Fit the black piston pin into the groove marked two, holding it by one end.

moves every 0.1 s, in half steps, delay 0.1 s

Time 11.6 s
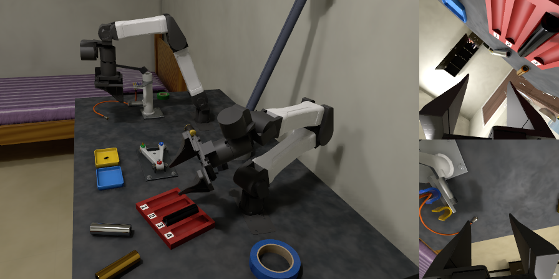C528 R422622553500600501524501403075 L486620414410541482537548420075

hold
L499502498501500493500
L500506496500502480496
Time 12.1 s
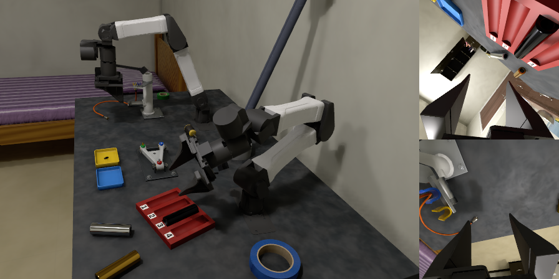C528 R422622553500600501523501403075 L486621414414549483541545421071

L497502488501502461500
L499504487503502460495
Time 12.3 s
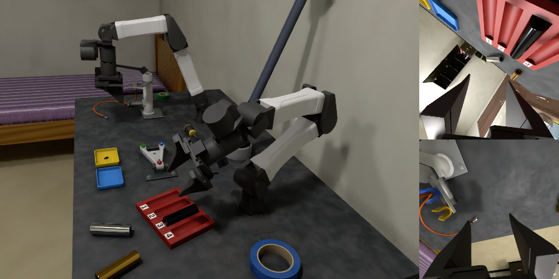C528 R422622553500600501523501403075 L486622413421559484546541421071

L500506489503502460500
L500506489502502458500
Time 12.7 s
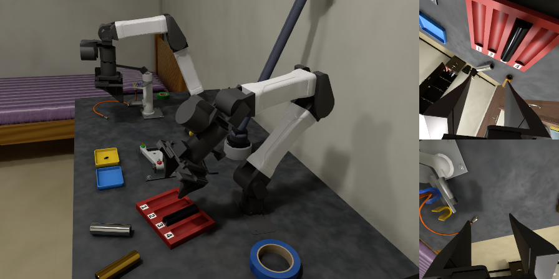C528 R422622553500600501524501403075 L485623411439579487554529421066

L502506488503502460500
L500508489501502461500
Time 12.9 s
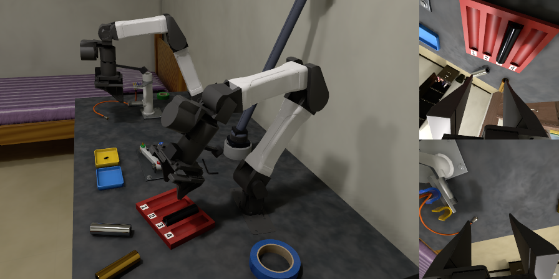C528 R422622553500600501523501403075 L485624410451586489557523421061

L500510489501504461500
L500512489502504458495
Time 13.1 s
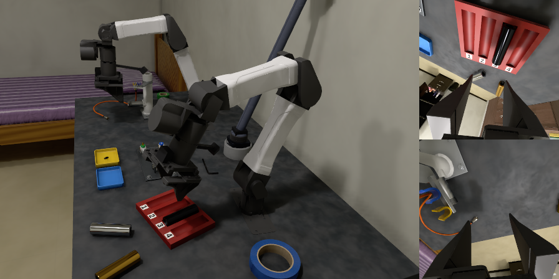C528 R422622553500600501524501403075 L485626409466593491560514421061

L500516489503502460500
L501520491504500462500
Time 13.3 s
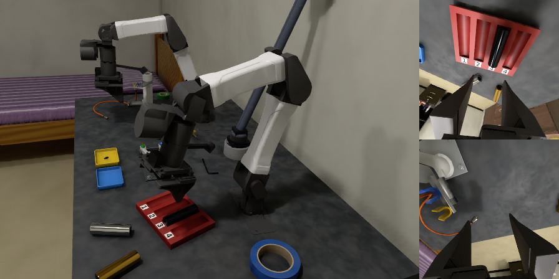C528 R422622553500600501523501403075 L485627408475597492561509421056

L501530493502498469500
L500542496500500480500
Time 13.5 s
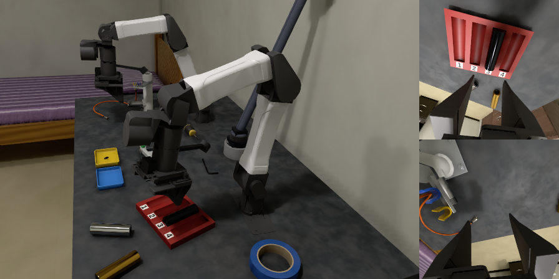C528 R422622553500600501524501403075 L486630407490599494562502421056

L501536497
L501524497498500496500
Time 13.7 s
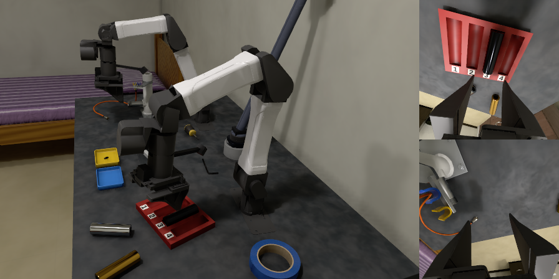C528 R422622553500600501524501403075 L485633407492599494561500421056

hold
hold
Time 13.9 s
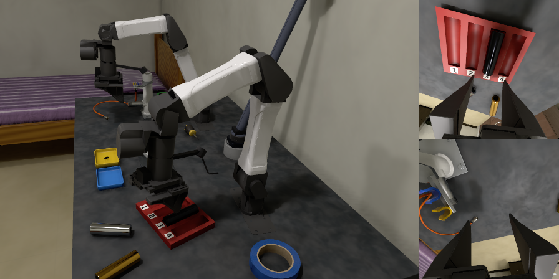C528 R422622553500600501524501403075 L485634407492599494562500421056

L503512501498500496490
L503526501
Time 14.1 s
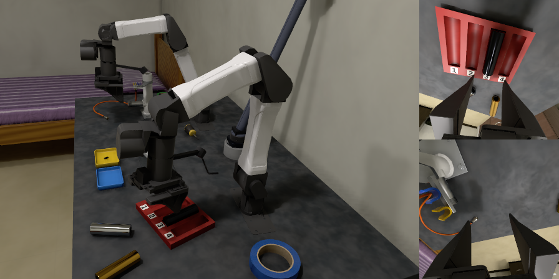C528 R422622553500600501522501403075 L485634407492599494562500421054

L503540501498502496500
L503546501498502494500
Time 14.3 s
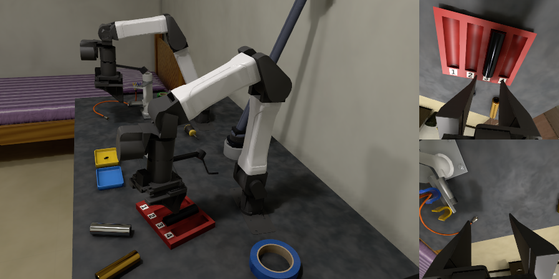C528 R422622553500600501523501403075 L485636407492600494561500421046

L500546500
L502540499
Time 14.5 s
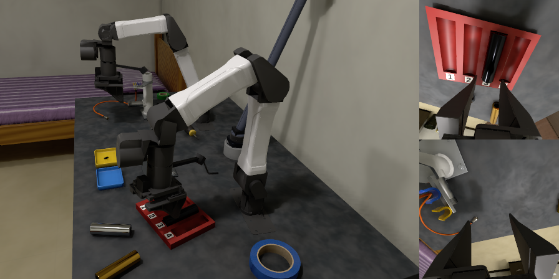C528 R422622553500600501523501403075 L485640407494600494561499420046

L504536500
L504530500
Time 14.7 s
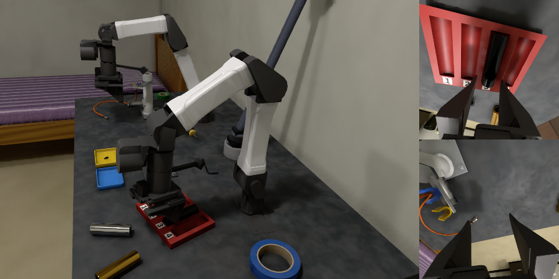C528 R422622553500600501524501403075 L485644407494600494561499420046

L502524499
L502516499
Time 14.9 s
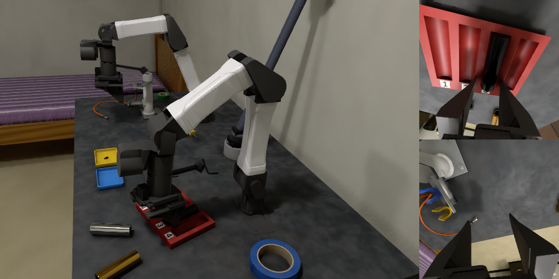C528 R422622553500600501524501403075 L485646408494600494561499420046

L502514499499500498460
L502514499499500498460
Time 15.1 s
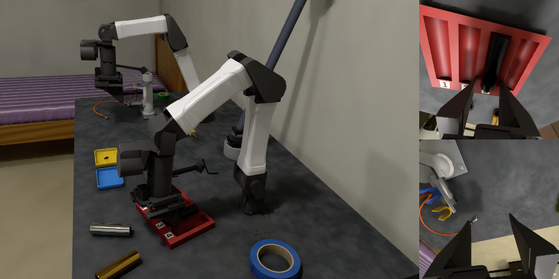C528 R422622553500600501523501403075 L485646408493600494561499420046

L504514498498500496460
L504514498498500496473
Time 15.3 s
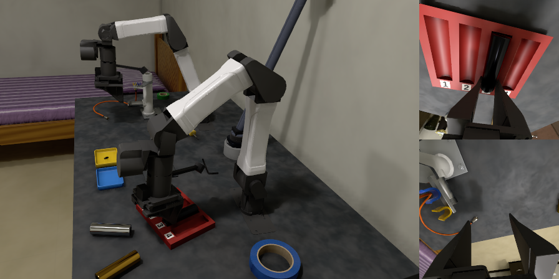C528 R422622553500600501524501403075 L485646407493600494560499420028

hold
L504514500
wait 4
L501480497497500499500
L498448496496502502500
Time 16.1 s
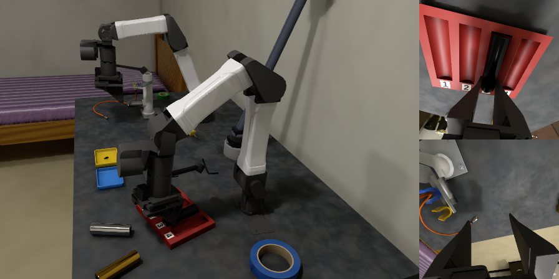C528 R422622553500600501524501403075 L485646407493600494560499420028

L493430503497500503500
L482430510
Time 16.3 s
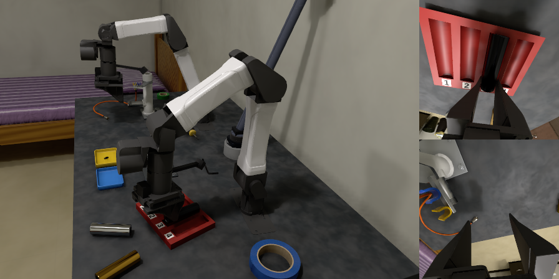C528 R422622553500600501524501403075 L486642408495600494560498420028

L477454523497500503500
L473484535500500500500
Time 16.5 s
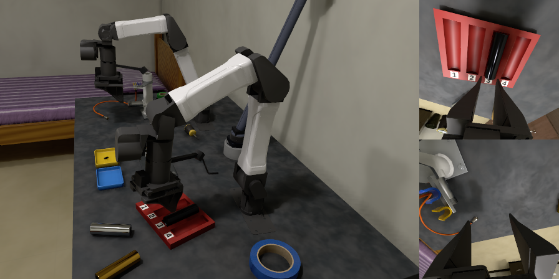C528 R422622553500600501523501403075 L484636409493600493560499420022

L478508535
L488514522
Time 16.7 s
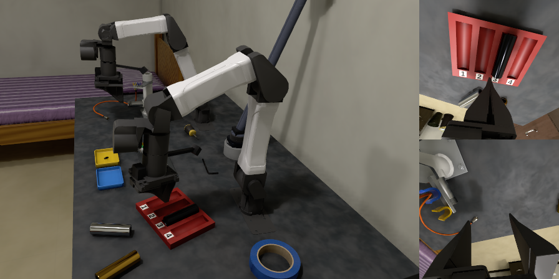C528 R422622553500600501523501403075 L482635413492600494560500420000

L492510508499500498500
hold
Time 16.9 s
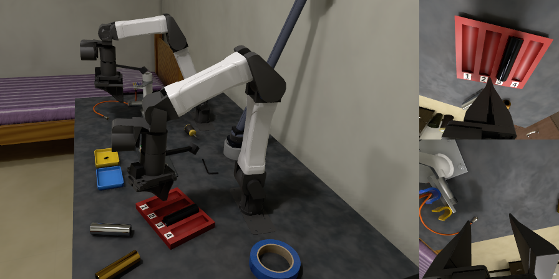C528 R422622553500600501524501403075 L480636415492600494560500420000

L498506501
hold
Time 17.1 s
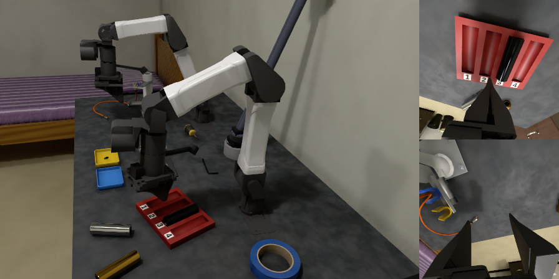C528 R422622553500600501523501403075 L480636415493600494560500420000

R500500500 L500500500500500500540
L510504492503500497540
L525510481505502491540
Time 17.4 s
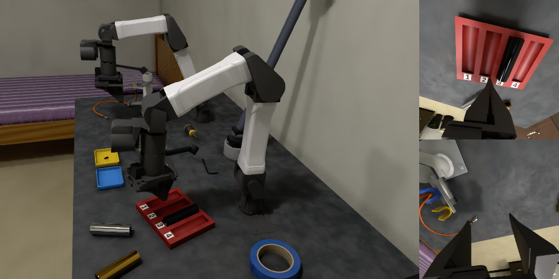C528 R422622553500600501524501403075 L481636415493600495560500420002

L533516471507502491521
L534524466507500491500
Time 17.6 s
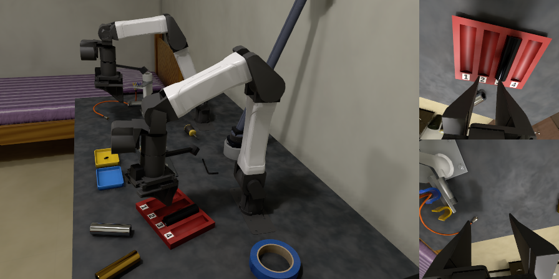C528 R422622553500600501524501403075 L482637413494600495560500420042

L524532475
L512540488
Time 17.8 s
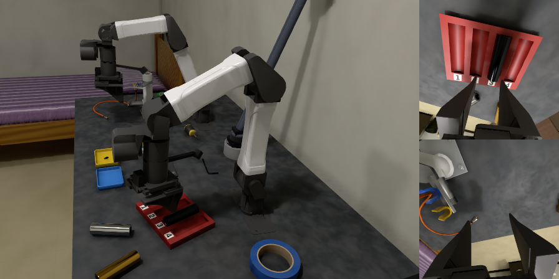C528 R422622553500600501524501403075 L485638409496600497560500420046

L506540500
L505536502
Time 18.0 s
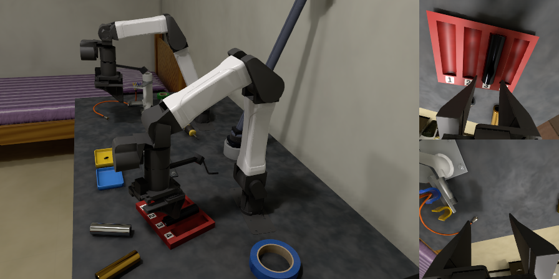C528 R422622553500600501524501403075 L486641408498600497560499420046

L503530501
L501526502
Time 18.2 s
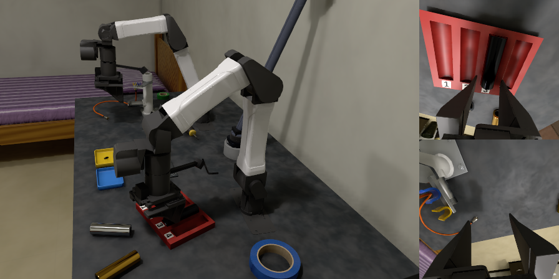C528 R422622553500600501524501403075 L486644408498600497560499420046

L501518502
L503516501504502498460
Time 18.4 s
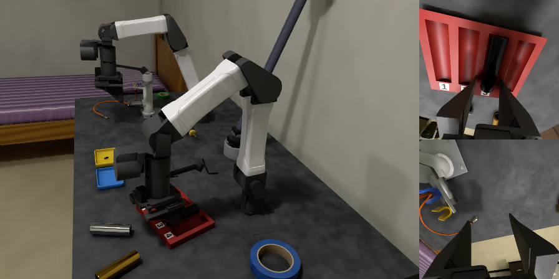C528 R422622553500600501521501402075 L486646408498600497560499420046

L503516501504502498460
L504514500501500497460
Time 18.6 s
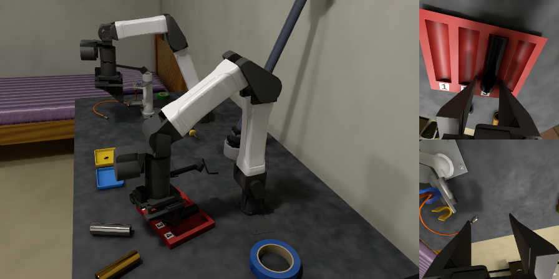C528 R422622553500600501523501403075 L486646408497600498560500420041

L504514500501500497500
hold
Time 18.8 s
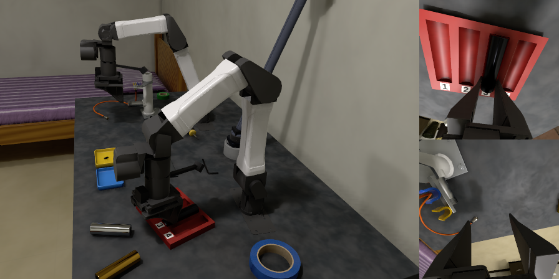C528 R422622553500600501523501403075 L486646408497600498559500420028

hold
L502500499502500499500
L500484500502502499500
L499464498501502502500
L492444497500502504500
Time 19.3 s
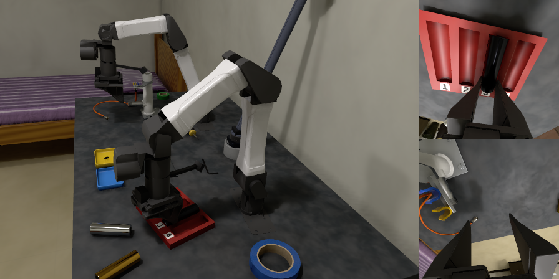C528 R422622553500600501523501403075 L486645408498600499559500419028

L487436505499500507500
L485442515
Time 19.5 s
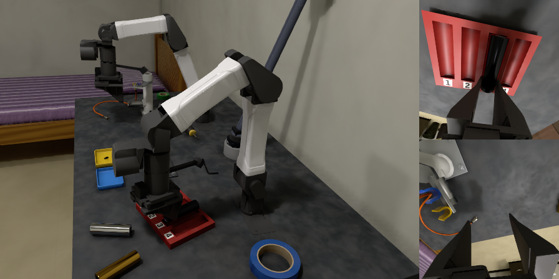C528 R422622553500600501524501403075 L486641408498600498559500419028

L481462527501498502500
L479484537501498497500
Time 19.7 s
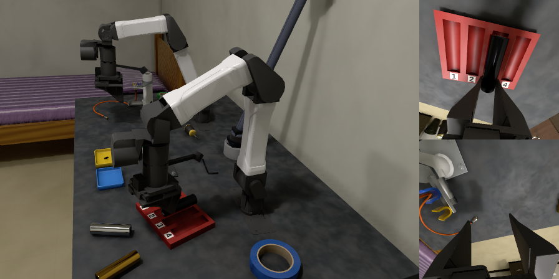C528 R422622553500600501523501403075 L484637409496600498559500419028

L479502537
L483514533
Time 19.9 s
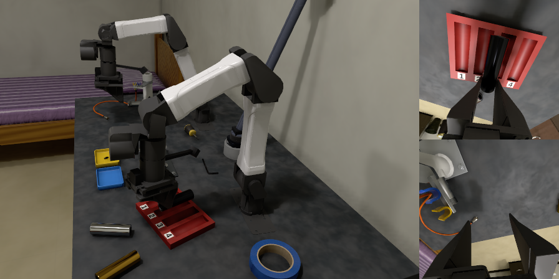C528 R422622553500600501522501402075 L482637413496600498560500420028

L489516520
L496518510499498498500
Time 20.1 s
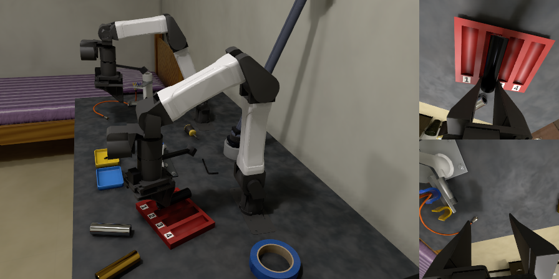C528 R422622553500600501524501403075 L479639415496600498560501420028

L505514507
L507508506500500496500
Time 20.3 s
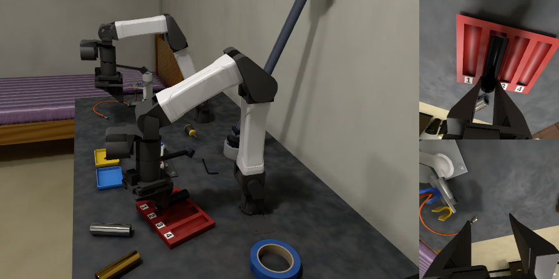C528 R422622553500600501523501403075 L479640416496600497560500420028

L506502504
hold
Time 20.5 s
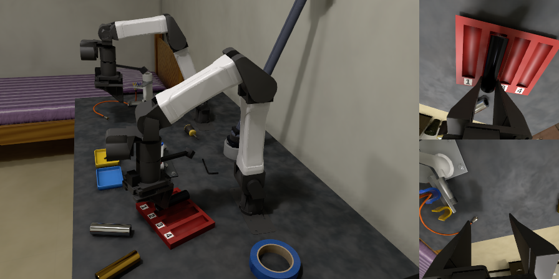C528 R422622553500600501524501403075 L479641416497600498560500420028

hold
L504508505500500496500
L506514504
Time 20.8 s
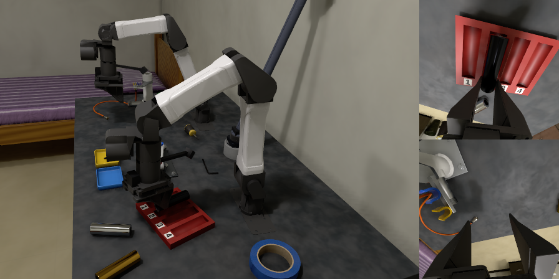C528 R422622553500600501523501403075 L479641416497600498560500420028

L506516504500502496500
L506514504
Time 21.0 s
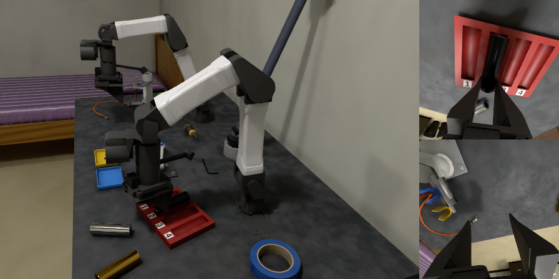C528 R422622553500600501523501403075 L479642416498600498560500420028

L504514505
L505516502
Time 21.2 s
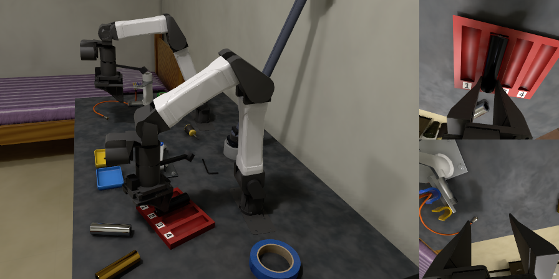C528 R422622553500600501523501403075 L479644416498600498560500420028

L505516502
L505514502
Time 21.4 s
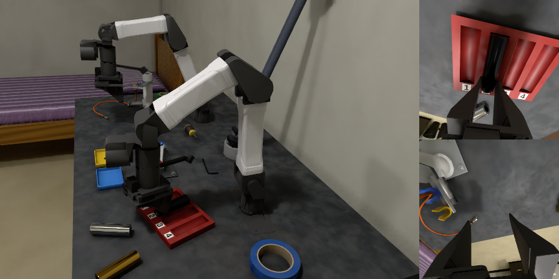C528 R422622553500600501523501403075 L479645416498600498560500420028

hold
hold
